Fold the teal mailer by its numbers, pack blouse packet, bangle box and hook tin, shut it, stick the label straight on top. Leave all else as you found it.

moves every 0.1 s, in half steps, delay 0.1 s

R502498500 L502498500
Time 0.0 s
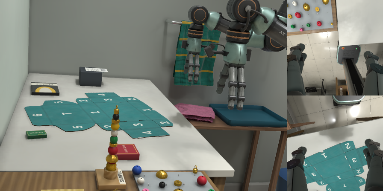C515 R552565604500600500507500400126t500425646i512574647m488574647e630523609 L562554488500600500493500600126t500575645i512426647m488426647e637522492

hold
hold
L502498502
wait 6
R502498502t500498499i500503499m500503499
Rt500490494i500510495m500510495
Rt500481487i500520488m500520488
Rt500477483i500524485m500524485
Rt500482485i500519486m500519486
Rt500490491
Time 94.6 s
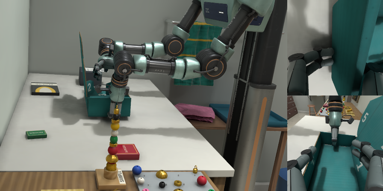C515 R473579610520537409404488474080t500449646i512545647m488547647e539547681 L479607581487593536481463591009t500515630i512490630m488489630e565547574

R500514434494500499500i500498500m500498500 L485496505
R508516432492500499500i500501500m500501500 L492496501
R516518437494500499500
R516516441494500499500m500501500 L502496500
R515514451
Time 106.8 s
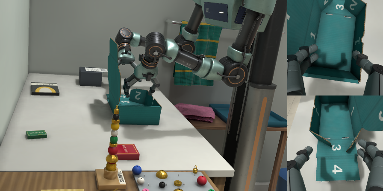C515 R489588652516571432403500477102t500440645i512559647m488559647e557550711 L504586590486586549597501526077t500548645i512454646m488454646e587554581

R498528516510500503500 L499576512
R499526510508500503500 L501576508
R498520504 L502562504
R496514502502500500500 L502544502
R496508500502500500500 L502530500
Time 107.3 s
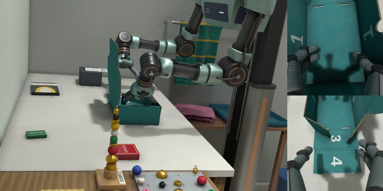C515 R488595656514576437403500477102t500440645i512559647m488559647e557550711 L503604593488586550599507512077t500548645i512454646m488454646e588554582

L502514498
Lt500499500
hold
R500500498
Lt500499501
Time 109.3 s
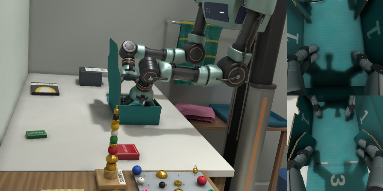C515 R496601624514577437402500478101t500440646i512559647m488559647e564554680 L503607593488585551599507512077t500548646i512454646m488454647e588554581

Ri500501500
Lt500496500
R500498500
Ri500501500
hold
Ri500502500 Lm500501501
R498498500i500502499
hold
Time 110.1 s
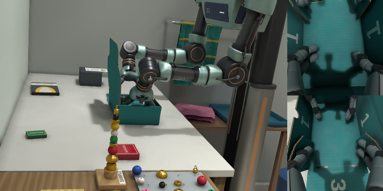C515 R496601623514576437402500478103t500439646i512559647m488559647e565554678 L503607593488585551599506512077t500548645i512454646m488454646e587554581

hold
hold
R496500516t500508500i500492500m500492500 Lt500495501
R493500533t500512500i500488500m500488500
R489500551i500488500m500488500
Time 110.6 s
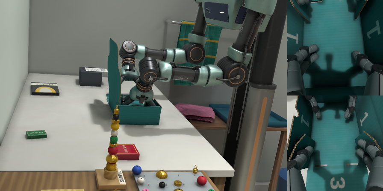C515 R495601625514577437402500478094t500444646i512555647m488555647e564554679 L503607593488585551599507512077t500548646i512454646m488454647e588554581

R488498561t500506500i500488495m500488496
R486496567t500504499i500488489m500488490
R485492573t500505499i500487485m500486485 Lt500495500
R485484575500502500500t500507494i500496493m500493490
R485478577504508496500t500508491i500496495m500497494
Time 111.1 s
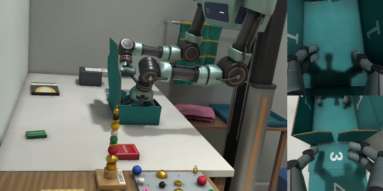C515 R491600642514577437402500479061t500455645i512533634m488533635e561554694 L503607593488585551599506512077t500547646i512454646m488454647e587554581

R488484565513534487500t500510487i500498497m500499497
R493492554522562476500t500511493i500497499m500498499 Lm500502500
R498502538529578469500t500512500i500492497m500492497
R499504528533584467500t500497502i500500499m500499500
R500506524533588465500t500498496m500502500
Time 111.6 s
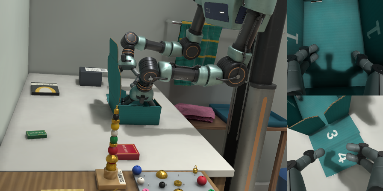C515 R489598657502585448405517525039t500471635i512528630m488528630e564552708 L503607593488586550599507512077t500547645i512454646m488454647e588554581

R500508526533590465500t500497496
R498508524533588465500t500500496 Lm500502501
R496506524531584467500
R498506520527572472500t500500499
R498504516522554478500 Lt500494500
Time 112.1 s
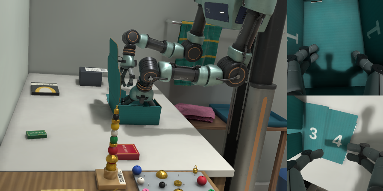C515 R488600664500597476460522589046t500468630i512531630m488531630e565554699 L503607593488585550599507512077t500547645i512454646m488454647e588554581

R499502508513530487500
Lm500502500
hold
hold
R500512498
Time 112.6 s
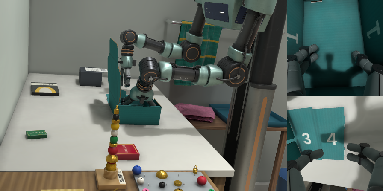C515 R488601666504599483479517596046t500468630i512531630m488531630e562554695 L503607593488585550599507512077t500547645i512454646m488453647e588554581

R500526498
R502540498 Lm500503500
R500546498
R500538498
R500524498
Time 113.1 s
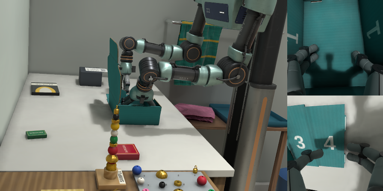C515 R488610666504599483479517596046t500468630i512531630m488531630e563554694 L503607593488585550599507512077t500547645i512454646m488454647e588554581

R503512494
R503504490
R503500486i500500501 Lt500494501
R503498486
R503490490
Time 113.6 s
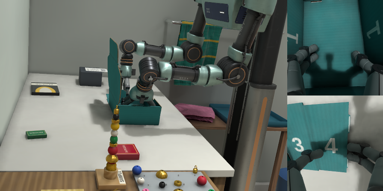C515 R488612664503599484479517596047t500468630i512531630m488532630e564554692 L503607593488585550599507512077t500547645i512454646m488454647e588554581

R503480492498500500500m500499501 Lm500503500
R503472492m500498500
R505466490496500500500i500497499m500497500
R506460482492500497500
R506456474490500497500i500496499m500495499
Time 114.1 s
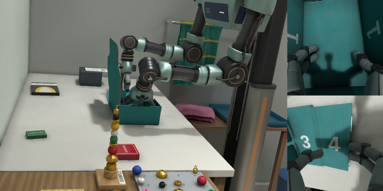C515 R489606663503598482479518596049t500468630i512534632m488534632e564555691 L503607593488586550599506512077t500548646i512454646m488454646e587554581

R509454467490500497500
R510456463490500497500i500494498m500493498 Lt500493500
R503478488i500493498m500492498
R496502522500500500500 Lm500503501
R492520541i500495499
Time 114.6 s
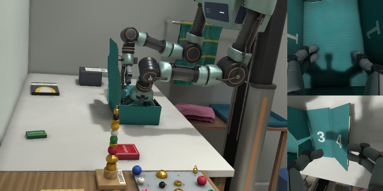C515 R490597659505597476479524595045t500468630i512530630m488531630e563554690 L503607593488585551599506512076t500547646i512454646m488454646e587554581

R492528539502500500500i500498500
R493530531i500502501m500502501
R496524520i500503501m500503501
R499514512i500503501m500503501
Rm500502500 Lm500503500
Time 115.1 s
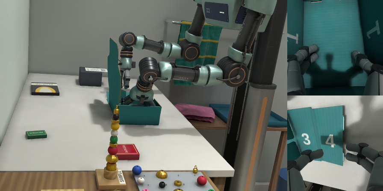C515 R488604667505597478479523595044t500468630i512529630m488529630e562554699 L503607593488586550599507512076t500547646i512454646m488454647e588554581

Ri500501500
R500498498
Lt500494500
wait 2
R500500498
hold
Lm500503500
R500498498
hold
R500504500
R500514500496500500500
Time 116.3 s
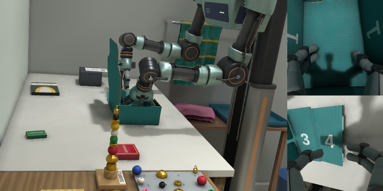C515 R488604667505597478479523595046t500468630i512531631m488531630e562554699 L503607593488585550599507512076t500547645i512454646m488454647e588554581

R500524498492500499500
R503530492490500497500
R506526482490500497500
R507510469
R510500461496500500500
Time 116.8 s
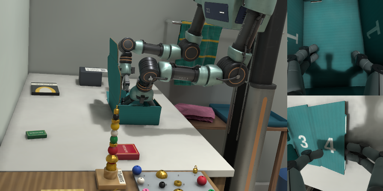C515 R489610663506595471479530593046t500468630i512531631m488531630e562554698 L503607593488586550599507512076t500547645i512454646m488454647e588554581

R510496457496500500500
R510498461
R507498469498500500500
R504498480
R503498490
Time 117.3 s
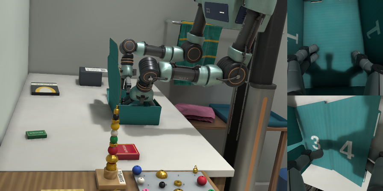C515 R491610654507595468479532592046t500468630i512531631m488531630e564555691 L503607593488585550599507512076t500547645i512454646m488454647e588554581

hold
hold
hold
R500488496498500500500
R501476494496500500500
R503462490492500499500
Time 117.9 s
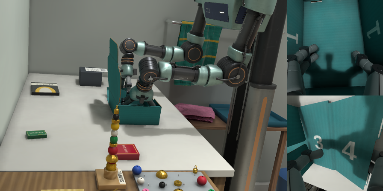C515 R491608653507594467479534592046t500468630i512531631m488531630e564555691 L503607593488585550599507512076t500547645i512454646m488454647e588554581

R506452482488500497500
R506448476482500494500
R505448472476500494500
R507448469473500493500m500499500
R507452465469500493500 Lt500493500
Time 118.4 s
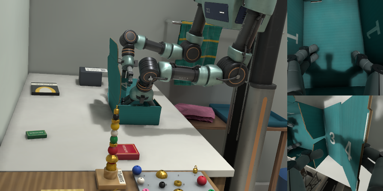C515 R492596648510588454481547586047t500468630i512532631m488532631e563554694 L503607593488586550599507512076t500547645i512454646m488454647e588554581

R510454461465500493500
R510458461463500492500
R510462457457500490500i500499500m500498500
R510466455453500489500i500498500
R510472457451500489500
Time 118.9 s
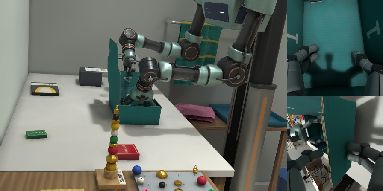C515 R495584637516566427486575564047t500468630i512531631m488532631e562554699 L503607593488586550599507512076t500547645i512454646m488454647e588554581

R510478459451500489500i500499500
R508490459455500490500
R507500465463500492500i500501500
R503510490473500493500
R496518516482500496500 Lm500504500
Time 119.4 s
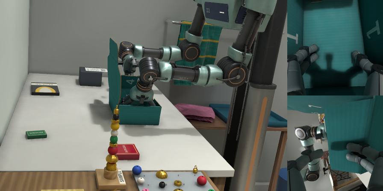C515 R497580627520532407493595531045t500468630i512531630m488530630e562554698 L503607593488586550599507512076t500547645i512454646m488454646e588554581

R496530524
R496536518504500500500m500502501
R499538506518500504500
R502536496529500507500i500502501
R503532488539500510500m500503501
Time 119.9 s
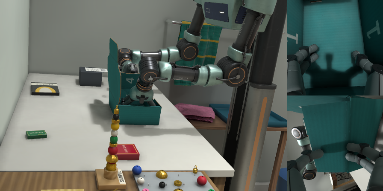C515 R496589632520534408492594533045t500468630i512531630m488529630e560553700 L503607593488586550599507512076t500547645i512454646m488454646e588554581

R503530486545500512500i500501500 Lt500494501
R503532486545502514500i500499500
R505536488544502518500t500501500
R505538490538502520500m500501501
R505534490533502517500t500503500
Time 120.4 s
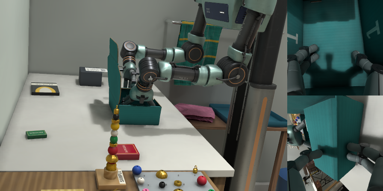C515 R496598629512568427481573565048t500466630i512531631m488532631e565555691 L503607593488586550599506512075t500547646i512454646m488455646e587554581

R505522494519502510500t500503500m500499500 Lm500502501
hold
Lt500495500
R502502498502500500500t500502500m500499499
Lm500501500
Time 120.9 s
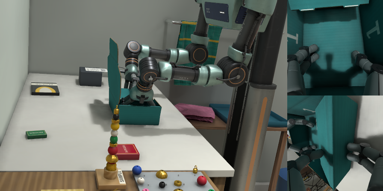C515 R496601629507576435478564573047t500468629i512531631m488532631e569555685 L503607593488586550599507512075t500547646i512454646m488455647e587554581

hold
Rm500499500
Rt500506499i500498499m500498499
R500506500506500501500i500497499m500497499
R500512502512502501500t500505499 Lm500500501
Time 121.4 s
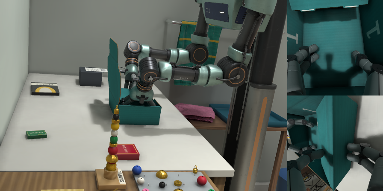C515 R496602629507577436478564574044t500470629i512531630m488531630e569555684 L503607593488585550599507512075t500547646i512454646m488455647e588554581

R500520502518502502500i500497500
R500526504524502500500m500498500
R497530506526502500500t500503499 Lm500499500
R497528506526502502500t500504499i500498500m500498500 Lt500496500
R497518506518500502500t500505500i500498500m500498500
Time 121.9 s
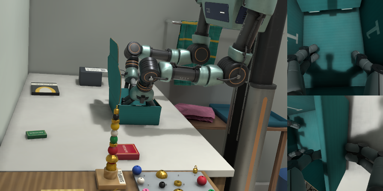C515 R496607630505587451478549584038t500472628i512528630m488528630e570554678 L503607593488585551599507512075t500546646i512454646m488455647e588554581

Rt500505500i500497500m500497500
Rt500505499i500497499
Rt500505499i500497499m500497499
Rt500505499i500497499m500497499 Lt500497500
Rt500506499i500497500m500496500 Lm500499500
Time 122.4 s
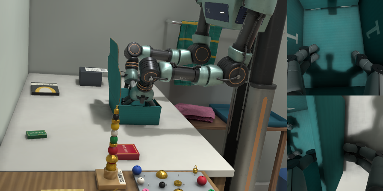C515 R496609630505589455478544587030t500477628i512524629m488524629e570554675 L503607593488585551599507512075t500546645i512454646m488455647e588554581

Rt500506499i500496500m500496500
Rt500506498i500496499m500496499
Rt500507498i500495499m500496499
R500500502498500500500t500507498m500495499 Lt500497501
R500500502496500500500t500508497i500494498m500494498
R498500504492500497500t500509496i500493498m500493498 Lm500498500
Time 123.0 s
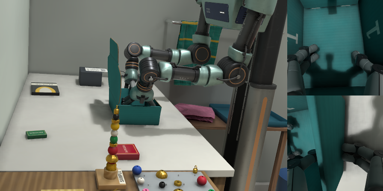C515 R496609630505589455478545587024t500480628i512521629m488521629e570554675 L503607593488585551599507512075t500547645i512454646m488455647e588554581

R498500504488500497500t500510496
R497498506486500497500t500511495i500492497m500492497
R497496506486500497500t500512494
R497496506486500497500t500513493i500492497 Lt500498500
R497496506486500499500
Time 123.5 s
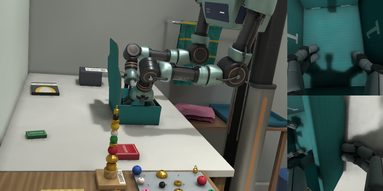C515 R496608631507584447479553582024t500479630i512520629m488520629e569555681 L503607593488585551599506512075t500547646i512454646m488454646e587554581

R497494508486500499500t500515491i500492497m500492497
R497494508484498496500
R497494506484498496500t500516488i500492497 Lm500498500
R499492506484500496500
R499492506486500499500t500518486i500491497
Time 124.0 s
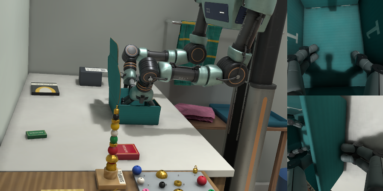C515 R496608631509579439480561576024t500478632i512519629m488518628e567555685 L503607594488585551599507513076t500546645i512454646m488454646e587554581

Lt500499501
Rt500519484m500494500
Lm500500501
Lt500500501
hold
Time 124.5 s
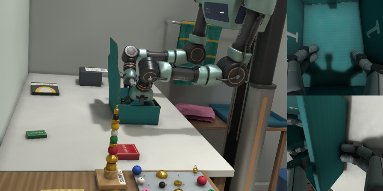C515 R496607632510576436480565574019t500482630i512519629m488518628e567555687 L503607594488585551599506513076t500546646i512454646m488453646e587554581

Lm500501500
Rt500515489i500487496m500490498
Lt500501500
R498496500498500500500
R500496498502500500500 Lm500501500
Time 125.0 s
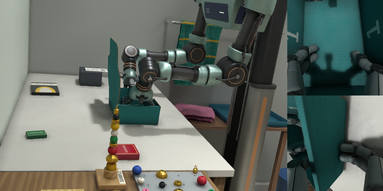C515 R496607632510576436480565574015t500485629i512517629m488517629e567555687 L503607594488585551599506513076t500546646i512454646m488453647e587554581

R500498498508500503500
R500502498514502503500 Lt500501500
R500504496516502504500 Lm500501500
R500506496518500504500
R500508496518500504500 Lm500502500
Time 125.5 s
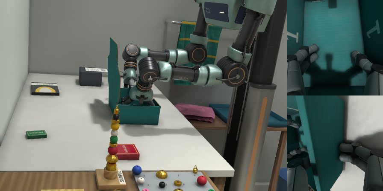C515 R495608632507583444480556580013t500486628i512516629m488516629e568555683 L503607594488585551599507513076t500546645i512454646m488453647e587554581

R500510496518500504500 Lt500502500
R500510496512500503500
R500508498506500501500t500512493m500492499 Lt500503500
R500508498
Lm500502500
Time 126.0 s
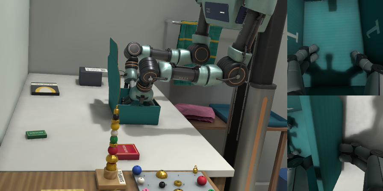C515 R495609632504590456478544587010t500488626i512515629m488515628e570554676 L503607594488585551599507513075t500546645i512454646m488454647e587554581

R500508498498500500500 Lt500503501
hold
Rt500511494m500493499 Lt500504501
Rt500505497i500495498m500496500
Rt500499500i500499500m500499500 Lm500499500
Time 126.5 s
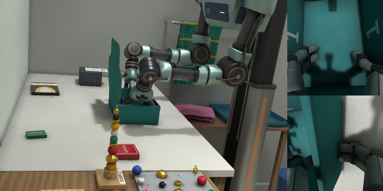C515 R495609632504590456478543587010t500487626i512515629m488515628e570554676 L503607594488585551599507513075t500546646i512454646m488455647e587554581

R500510498t500498500i500502500m500501500
Rt500498500i500503500m500503500
Rt500497500i500505500m500505500 Lt500504500
R502500502500500500500t500493502i500505501m500507501 Lt500504500
Rt500493502i500505501m500508502 Lm500498500
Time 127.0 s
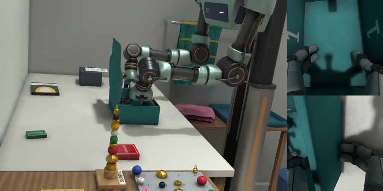C515 R495610632505590456478544587017t500483626i512518629m488517628e570554676 L503607594488585551599506513076t500547646i512454646m488455646e587554581

Rt500494502m500508503
R502502500t500497502i500502501m500507503
R502502502502500500500m500507503
hold
R502504502
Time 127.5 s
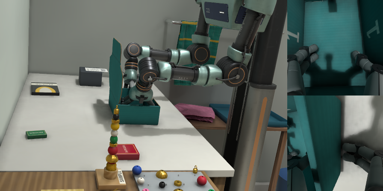C515 R495610632504590457478543588029t500476629i512522630m488523630e570554676 L503607594488585551599507513076t500547646i512454646m488454646e587554581

Rm500506502
hold
R502504502
hold
Lm500500501
Rm500506503
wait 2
R502500502t500505500i500495500m500498501 L506496501t500505500
R502496502m500495500 L506480503498504502500
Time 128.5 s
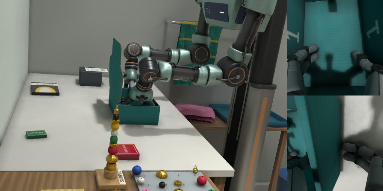C515 R495610633504590457478543588029t500477629i512522630m488524631e570554676 L503607593487585551599507513076t500547646i512454646m488454647e587554581

R502494502i500495500m500494499 L504456504t500502500m500501499
R504490502t500503500i500495500m500494499 L504442502t500497500
Ri500495500m500494499 L504440498
R502494500t500502500i500495500m500495500 L505440494t500497500
R500496498t500503500i500495500m500495500 L503442492m500499500
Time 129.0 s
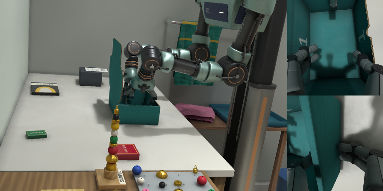C515 R495608633504590457478543588015t500482630i512514630m488515631e570554676 L504594593487586550599508511077t500548646i512454646m488455646e588553583

R500494498t500504500i500495500m500495500 L501444492
Rt500499500i500501500m500495500 L501454494
R502496500t500500499i500499499m500499499 L502466496
Rt500503497i500497498m500498498 L504480498
Rt500507496i500495498m500497497
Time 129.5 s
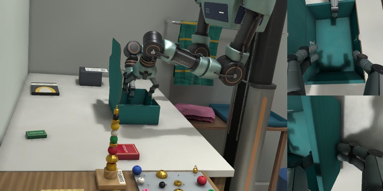C515 R495607633504590457478543588012t500483630i512512631m488512631e570554676 L504584592488586550599508511077t500548646i512454646m488454646e586553583

Rt500508496i500495497m500495497
Ri500495498m500496498
Ri500494498m500495498
hold
R504498502
hold
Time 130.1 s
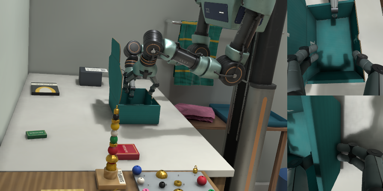C515 R495607633504590457478543588010t500484629i512511630m488511630e570554676 L504583592488586550599508511077t500548646i512454646m488454646e585553583

hold
hold
R505498515502506500500 L509498487498496502500
R507498529504514500500 L517498471494490501500
R510498543506522501500 L526498454490484503500
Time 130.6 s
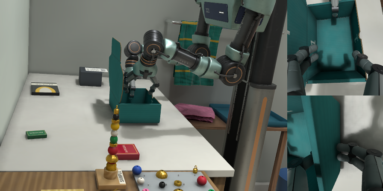C515 R495607634504591458480542588009t500484629i512511631m488511630e571554677 L504583591487586549599508512077t500548646i512454646m488454646e586553582

R513498553506526501500 L533498445487480505500
R514498560508530501500 L536498439487478505500
R513500557508530501500 L534498439487478505500
R513500555508530501500 L534498439485478507500
R511500551508528499500 L534498441485478507500
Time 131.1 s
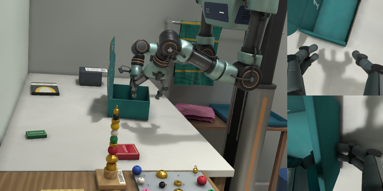C515 R498607648494593464501536593009t500485629i512511631m488511630e579555687 L512583576476590537595514529077t500548646i512454646m488454646e599555572

R513500551508530497500 L534498439485478505500
R511500549508530499500 L534498439485478505500
R508500543506524499500t500505498i500494496 L527498450490482503500
R507500533504518498500 L522498464492486503500
R504498516 L512498481
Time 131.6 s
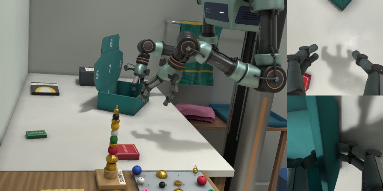C515 R501608662487596474527529592008t500486629i512510630m488511630e585554698 L520583559466592519587523545077t500548646i512454646m488454646e616551555

R503500506502502500500 L505498494
hold
hold
Rt500504499i500495498
Rt500501499i500498499m500499499
Rt500499500i500501500m500501500
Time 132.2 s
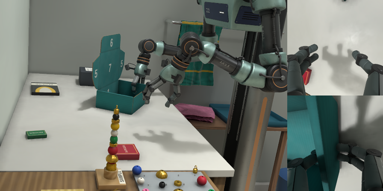C515 R501608663486596476529527592008t500485629i512510630m488511630e586553698 L521583558465592517586524546077t500548646i512454646m488454646e617551553

Rt500498500i500502500m500502500
Rt500497500i500504500m500504500
Rt500495500i500505500m500505500
Rt500489500i500513500m500513500
Rt500489501i500514500m500514500
hold
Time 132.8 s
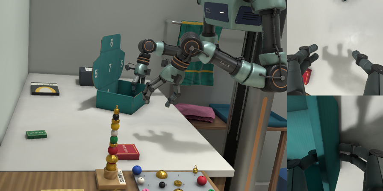C515 R501608663486596475529528592021t500479629i512517630m488517630e586553698 L521583558465592517586524546077t500548646i512454646m488454646e617551553

Rt500496501
hold
hold
R502496502t500500499
hold
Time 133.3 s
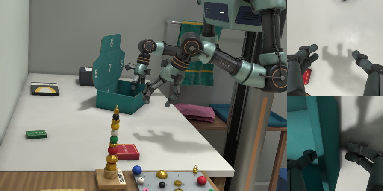C515 R501608663486596475529528592040t500470630i512528630m488528630e586553698 L521583558465592517586524546077t500548646i512454646m488454646e617551553

R502496500
hold
R502492500498500502500
R504462500492500503500
R508428499483500506500
